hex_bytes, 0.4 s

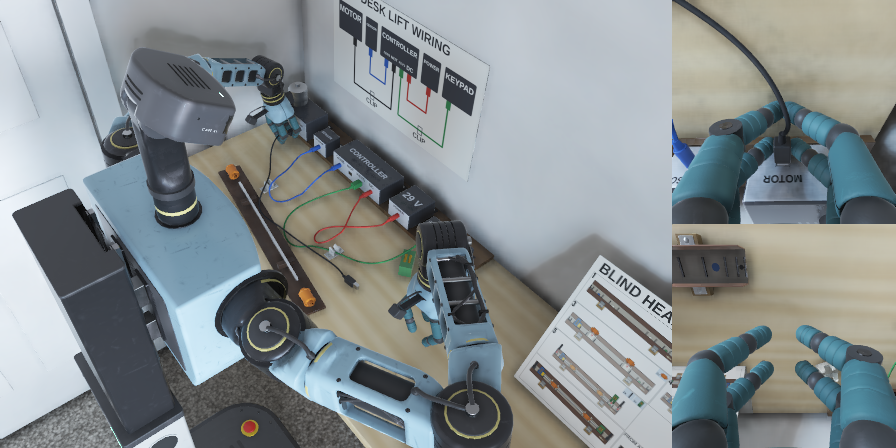R 158 948 658, 0 100 0, -60 0 80, 20, tips 19 -18 131, 19 18 131, -19 18 131, -19 -18 131. L -138 1107 1400, 16 98 12, -58 -1 82, 0, tips 19 4 131, 19 -5 133, -19 -14 131, -19 11 130. Base. Camera 1142, 0 72 69, 100 0 0

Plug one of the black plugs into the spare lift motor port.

800800800800800800D288008008008008008008008008008008008007F2801803800800800FFF8008008008008008008008008008008008007FC800802
